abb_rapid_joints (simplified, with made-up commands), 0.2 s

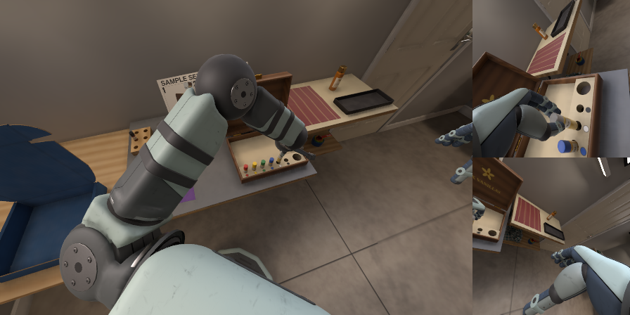R joints 160 52 56 111 77 -17 -35, 458 -279 383, -1 0 -100, 100 0 -1, 81, tips 13 -10 103, 18 89 104, 3 90 105, -11 90 102. L joints 125 -12 32 92 36 1 19, 564 20 111, -1 0 -100, -99 -12 1, 11, tips 12 -26 105, 20 -48 106, 5 -50 105, -9 -35 47. Torso joints 787. Base. Head 24 55. Camera 120 27 649, 52 24 -82, 41 -91 0
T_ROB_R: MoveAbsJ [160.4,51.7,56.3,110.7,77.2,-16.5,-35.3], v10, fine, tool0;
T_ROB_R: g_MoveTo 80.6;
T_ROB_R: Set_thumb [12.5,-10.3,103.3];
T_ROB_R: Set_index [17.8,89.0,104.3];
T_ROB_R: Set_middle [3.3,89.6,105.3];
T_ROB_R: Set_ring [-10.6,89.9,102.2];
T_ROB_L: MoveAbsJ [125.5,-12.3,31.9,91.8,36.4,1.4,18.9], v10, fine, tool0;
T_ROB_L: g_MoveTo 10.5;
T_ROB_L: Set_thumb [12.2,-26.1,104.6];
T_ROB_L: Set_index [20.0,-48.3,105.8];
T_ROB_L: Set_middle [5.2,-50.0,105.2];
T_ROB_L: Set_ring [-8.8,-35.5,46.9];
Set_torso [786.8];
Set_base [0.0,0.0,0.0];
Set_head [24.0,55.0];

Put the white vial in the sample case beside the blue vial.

T_ROB_L: MoveAbsJ [125.6,-12.1,31.7,91.9,36.2,1.5,18.8], v20, fine, tool0;
T_ROB_L: g_MoveTo 0.0;
T_ROB_L: Set_thumb [14.1,-38.6,101.3];
T_ROB_L: Set_index [18.2,-39.9,102.9];
T_ROB_L: Set_middle [4.9,-44.7,103.0];
T_ROB_L: Set_ring [-8.8,-35.5,46.8];
Set_base [0.0,-0.1,0.0];
